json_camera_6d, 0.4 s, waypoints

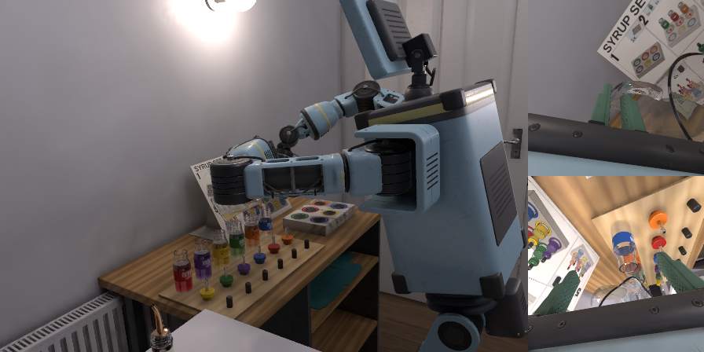R 28 57 1524, -29 95 -13, 73 14 -67, 110. L -133 -16 1410, -66 21 72, 60 73 33, 15. Base. Camera 1470, -5 -96 -26
{"right": {"position": [0.028, 0.057, 1.524], "rotation": [0.619, 0.287, 0.731, 0.729, 0.135, -0.671], "gripper": 0.110}, "left": {"position": [-0.133, -0.016, 1.410], "rotation": [0.455, -0.651, 0.608, 0.598, 0.729, 0.333], "gripper": 0.015}, "base": [0.000, 0.000, 0.000]}

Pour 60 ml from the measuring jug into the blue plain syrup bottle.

{"right": {"position": [0.029, 0.057, 1.524], "rotation": [0.619, 0.287, 0.731, 0.729, 0.136, -0.670], "gripper": 0.110}, "left": {"position": [-0.133, -0.017, 1.410], "rotation": [0.456, -0.651, 0.607, 0.598, 0.729, 0.333], "gripper": 0.000}, "base": [0.000, 0.000, 0.000]}
